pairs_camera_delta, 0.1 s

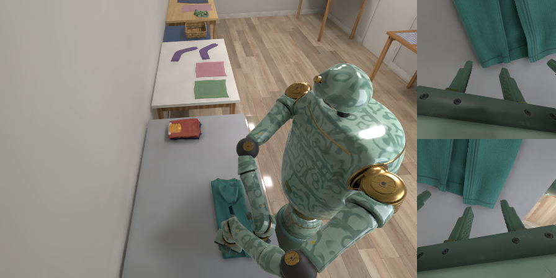R 209 465 1052, 2 72 69, 77 -45 45, 51. L 80 478 1047, -4 70 71, 91 33 -26, 50. Base. Camera 1135, -4 -71 -70

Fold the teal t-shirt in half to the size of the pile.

R: position x=-1 y=+1 z=+1 rotation rx=+0.1 ry=-5.3 rz=-5.8 | L: position x=-1 y=+1 z=+1 rotation rx=+0.3 ry=+6.8 rz=+4.6 | base forward=+0 left=+0 turn_left=+0.0
